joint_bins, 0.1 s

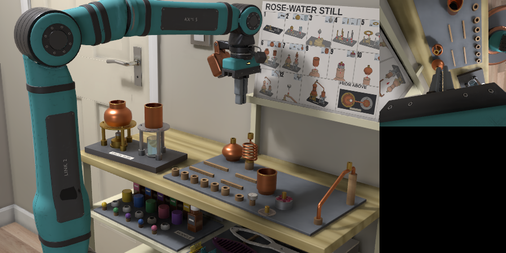R joints 3 -7 101 0 86 -100, 584 -26 215, 0 0 -100, -99 -12 0, 5. Camera -443 -1133 598, 58 76 -29, 80 -61 0

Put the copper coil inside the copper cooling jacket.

130 130 132 128 122 126 71
